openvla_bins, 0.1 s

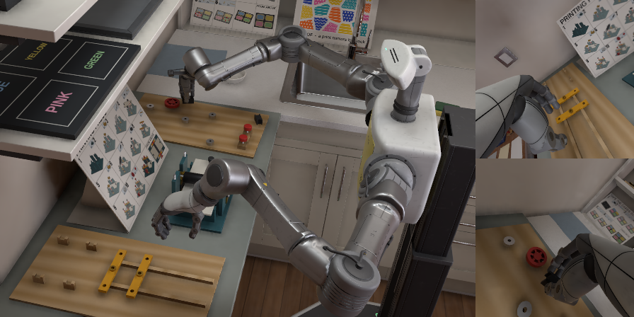R -191 -225 2192, -6 79 60, -23 -60 77, 16, tips 16 34 134, 25 67 135, 6 66 135, -11 64 131. L -141 175 1459, -6 80 60, 98 16 -11, 47, tips 13 -19 134, 25 -82 135, 6 -83 135, -12 -83 131. Base. Camera 1235, 6 -80 -60

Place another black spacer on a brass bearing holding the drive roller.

129 131 108 128 121 122 1 128 128 128 128 128 128 128 128 128 128 128 128 128 128 128 128 128 128 114 128 128 128 128 128 128 128 128 128 128 128 128 128 128 128
